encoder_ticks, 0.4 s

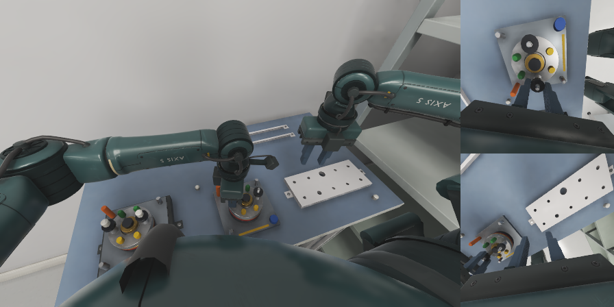R joints 90 83 -91 130 -90 90 -112, 326 -325 170, 0 0 -100, -36 -93 0, 35. L joints 76 -3 -92 94 -104 89 164, 329 -107 90, 0 0 -100, -92 39 0, 26. Torso joints 464. Base. Camera 104 -25 530, 64 -21 -74, -32 -95 0
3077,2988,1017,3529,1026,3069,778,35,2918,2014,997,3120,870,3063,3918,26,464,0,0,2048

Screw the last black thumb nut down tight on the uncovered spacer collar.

3077,2988,1017,3529,1026,3069,778,34,2938,2014,980,3120,888,3044,3613,0,464,0,0,2048
